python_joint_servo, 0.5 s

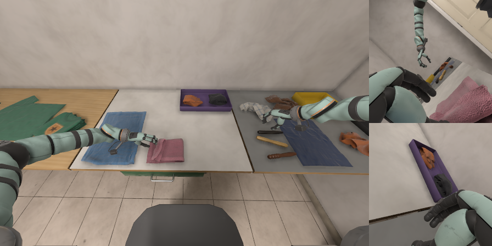R joints 109 81 -145 92 -3 19 95, 498 -415 977, 3 1 -100, 86 51 3, 32, tips 13 17 104, 17 61 105, 3 62 105. L joints 55 61 -84 80 -20 61 42, 437 167 896, 1 -60 -80, -2 80 -60, 40, tips 13 -13 104, 18 -65 105, 3 -66 105. Torso joints 310. Base. Head 0 45. Camera 106 0 1437, 66 0 -75, 0 -100 0
right.servo_j([1.903, 1.419, -2.536, 1.599, -0.044, 0.340, 1.652])
right.gripper.move(0.032)
right.move_thumb(0.013, 0.017, 0.104)
right.move_index(0.017, 0.061, 0.105)
right.move_middle(0.003, 0.062, 0.105)
left.servo_j([0.953, 1.059, -1.460, 1.402, -0.343, 1.061, 0.725])
left.gripper.move(0.040)
left.move_thumb(0.013, -0.013, 0.104)
left.move_index(0.018, -0.065, 0.105)
left.move_middle(0.003, -0.066, 0.105)
torso.move(0.310)
base.move(0.000, 0.000, 0.000)
head.move(-0.001, 0.787)

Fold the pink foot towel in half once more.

right.move_index(0.017, 0.062, 0.105)
right.move_middle(0.004, 0.062, 0.105)
left.servo_j([1.135, 1.176, -1.574, 1.611, -0.407, 0.820, 1.018])
left.move_thumb(0.013, -0.013, 0.105)
head.move(-0.002, 0.788)
